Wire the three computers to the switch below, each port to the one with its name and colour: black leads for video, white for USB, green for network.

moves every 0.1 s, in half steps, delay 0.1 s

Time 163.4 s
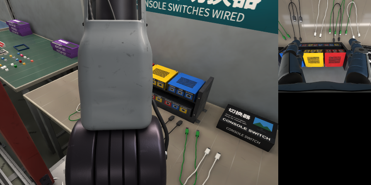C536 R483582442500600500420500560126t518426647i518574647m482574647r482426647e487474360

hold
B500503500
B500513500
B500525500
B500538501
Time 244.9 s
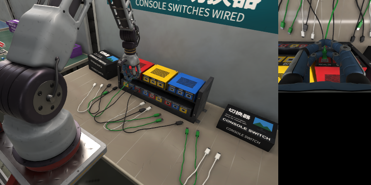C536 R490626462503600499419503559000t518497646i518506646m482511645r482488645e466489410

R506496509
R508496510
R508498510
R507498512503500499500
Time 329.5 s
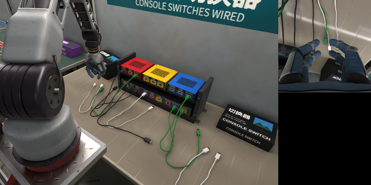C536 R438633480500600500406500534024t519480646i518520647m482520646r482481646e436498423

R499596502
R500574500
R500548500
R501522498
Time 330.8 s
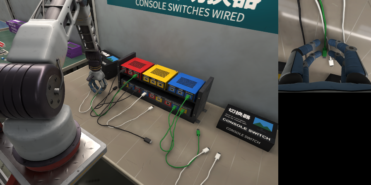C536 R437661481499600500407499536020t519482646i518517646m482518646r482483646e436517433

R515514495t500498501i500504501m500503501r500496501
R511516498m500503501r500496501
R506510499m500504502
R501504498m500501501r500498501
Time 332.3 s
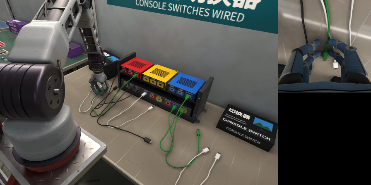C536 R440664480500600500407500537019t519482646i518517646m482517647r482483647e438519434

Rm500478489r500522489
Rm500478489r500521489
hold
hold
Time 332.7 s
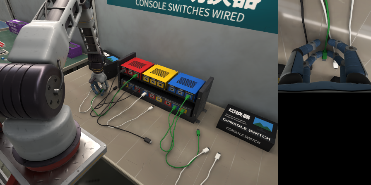C536 R440664480500600500407500537020t519482646i518517646m482513645r482487645e438519434

hold
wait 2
R500486500
R496466499500498500500
R479452496500488500500
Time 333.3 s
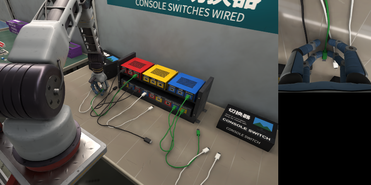C536 R440664480500600500407500537020t519482646i518518647m482513645r482488645e438518433

R461454491501478498500
R447474487501470498500
R444500487500468500500
R461528491499478502500
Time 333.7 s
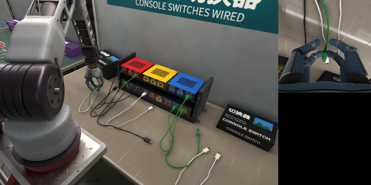C536 R432654478500600500403500523023t519482646i518521648m482513645r482488645e433511430

R482544495499490502500
R496542499500496500500
R498528499
hold
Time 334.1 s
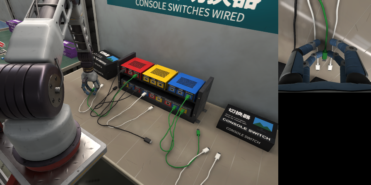C536 R427662477500600500401500512023t519482646i518521648m482513645r482488645e429516432

hold
hold
R499502502
Rm500499498r500500498
Rm500513499r500489498
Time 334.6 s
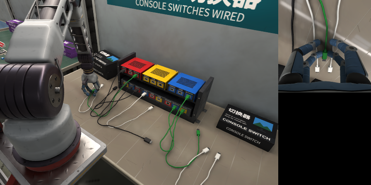C536 R427663477500600500401500512023t519482646i518521648m482513645r482488645e429517433

R502500501m500511498r500490497
Rm500514499r500487498
Rm500503501r500495502
Rm500498503r500500504
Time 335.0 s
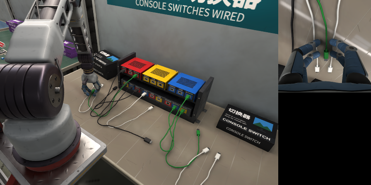C536 R427663477500600500401500512023t519482646i518521648m482522644r482479642e429517433

Rr500504503
Rm500496501r500504502
hold
hold
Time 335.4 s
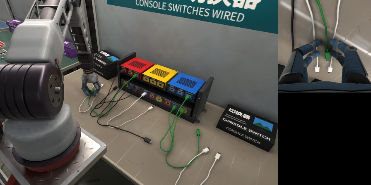C536 R427663477500600500401500512023t519482646i518521648m482523647r482478646e429517433

hold
R500482500
R503462507
R517454528500494500500
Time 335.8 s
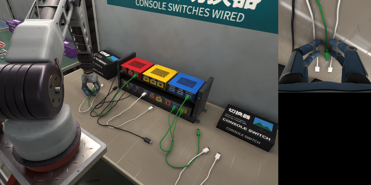C536 R427662477500600500401500512023t519482646i518521648m482522646r482479646e429516432

R533462552500490500500
R542480571500486500500
R543500573500486500500
R531518551500490500500
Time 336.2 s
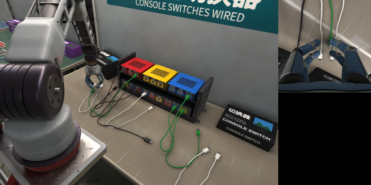C536 R433654487500600500400500505023t519482646i518521648m482521646r482479646e433515432

R515526524
R504520508
hold
hold
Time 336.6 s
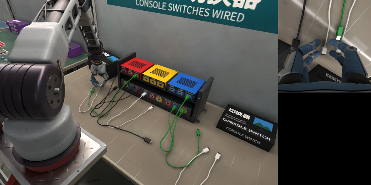C536 R437658495500600500400500501023t519482646i518521648m482521646r482479646e436523435

hold
hold
R498502499500506500500
R497504501500514500500
R497506501500520500500
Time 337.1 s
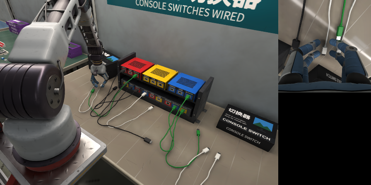C536 R437658494500600500400500503023t519482646i518521648m482521646r482479646e436523435

R497508501500524500500
R497512501500522500500
R498516499500518500500
R500520500
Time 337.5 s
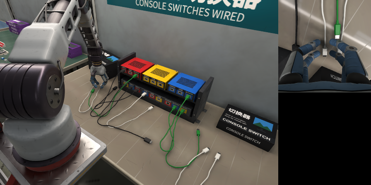C536 R437660494500600500402500519023t519482646i518521648m482521646r482479646e436524435

R500522500
R500516500
hold
hold
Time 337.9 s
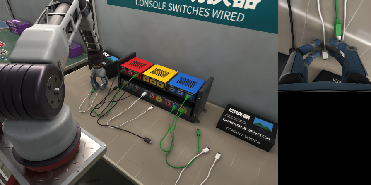C536 R437664495500600500403500523023t519482646i518521648m482521646r482479646e435527436

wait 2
Rt500503500i500494499m500497500r500503500
R500504500t500504500i500493499m500496500r500505500
Rt500504500i500493499m500496500
R501502498t500504500i500494500m500496500r500505500
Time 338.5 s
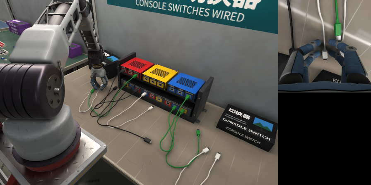C536 R437664495500600500403500523017t519484646i518517647m482519646r482481647e436527436

R501500498t500504500i500495500m500496500r500505500
Rt500504500i500495500m500496500r500505500
Rt500504500i500495500m500500501r500501500
Rt500504500i500495500m500501500
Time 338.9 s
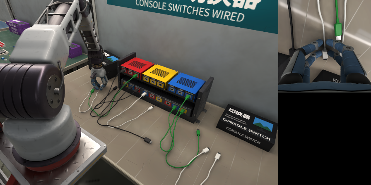C536 R437664495500600500403500523006t519489646i518511647m482516647r482485647e436527436

Rt500504501i500495500
Rt500504501i500495500
Rt500506500i500494500m500499500
Rt500507499i500493499
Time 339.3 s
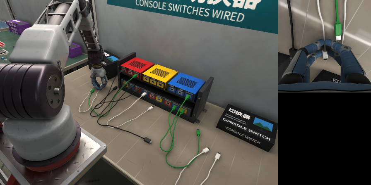C536 R437664495500600500403500523000t519493648i518508648m482517647r482485647e435527436

Rt500511495i500485493m500486495r500514495
Rt500527483i500463475m500464480r500536480
Rt500539469i500449452m500450461r500550460
Rt500541465i500447445m500447454r500552453
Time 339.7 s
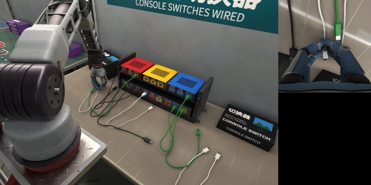C536 R437664495500600500403500523000t519496648i518507648m482515646r482487646e435527436

Rt500539467i500447446m500448455r500552454
Rm500449456
hold
hold
R500484500
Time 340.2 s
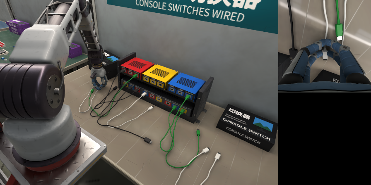C536 R437664495500600500403500523000t519498646i518506648m482513646r482488646e435527436

R500462500500502500500
R500434500i500447446
R500416500500504500500
R500404500500504500500
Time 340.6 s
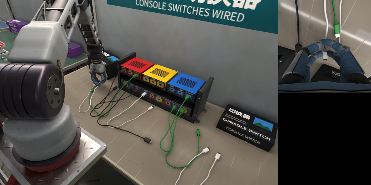C536 R437656494500600500403500524000t519498646i518506648m482513646r482488646e435521434

R502402501500504500500
R509402494500506500500
R520406484500510500500
R541422470500514500500
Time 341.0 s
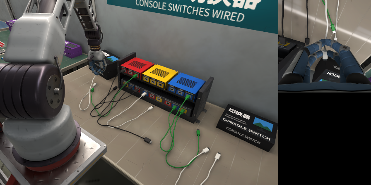C536 R438632493500600501404500528000t519498646i518506648m482513646r482488646e436505427

R560442456498518499500
R574462446498520499500
R579476442500522500500
R582484441500522500500
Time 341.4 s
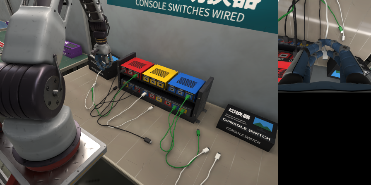C536 R449621485501600501408500539000t519498646i518506648m482513646r482488646e442492418

R580484440500522500500
R579482442501522498500
R578486443499520497500
R567512463498516499500
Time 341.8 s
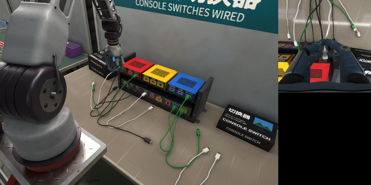C536 R469617470501600502417500556000t519498646i518506648m482513646r482488646e452484410

R554536483500512500500
R534544499
R516534505
R504520508
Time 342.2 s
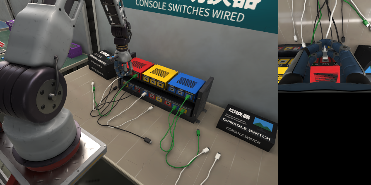C536 R479623467501600501421500562000t519498646i518506648m482513646r482488646e459486410

hold
hold
hold
Rt499538468
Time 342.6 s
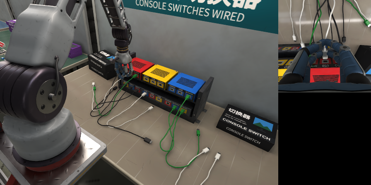C536 R479625467501600501421500562000t519498646i518506648m482513646r482488646e460488412

hold
hold
R502502504498500499500
R504502508
R506502509
